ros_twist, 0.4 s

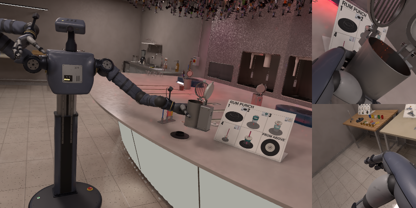R 445 -234 489, 71 43 -56, 48 -87 -6, 96, tips 15 -12 123, 21 106 124, 4 106 125, -13 107 122, -28 104 102. L 651 603 209, 90 28 -32, 29 -96 -4, 80, tips 18 8 124, 20 -87 125, 3 -88 126, -13 -89 122, -29 -88 110. Base. Camera 1778 -264 584, -86 46 -23, 45 89 10

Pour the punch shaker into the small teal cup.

right_twist: {linear: {x: 0.000, y: 0.000, z: 0.000}, angular: {x: 0.00, y: 0.00, z: 0.00}}
right_gripper: {position: 0.096}
right_thumb: {thumb_x: 0.000, thumb_y: 0.000, thumb_z: 0.000}
right_index: {index_x: 0.000, index_y: 0.000, index_z: 0.000}
right_middle: {middle_x: 0.000, middle_y: 0.000, middle_z: 0.000}
right_ring: {ring_x: 0.000, ring_y: 0.000, ring_z: 0.000}
right_little: {little_x: 0.000, little_y: 0.000, little_z: 0.000}
left_twist: {linear: {x: 0.000, y: 0.000, z: 0.000}, angular: {x: 0.00, y: 0.00, z: 0.00}}
left_gripper: {position: 0.065}
left_thumb: {thumb_x: 0.000, thumb_y: 0.000, thumb_z: 0.000}
left_index: {index_x: 0.000, index_y: 0.000, index_z: 0.000}
left_middle: {middle_x: 0.000, middle_y: 0.000, middle_z: 0.000}
left_ring: {ring_x: 0.000, ring_y: 0.000, ring_z: 0.000}
left_little: {little_x: 0.000, little_y: 0.000, little_z: 0.000}
cmd_vel: {linear: {x: 0.000, y: 0.000}, angular: {z: 0.000}}
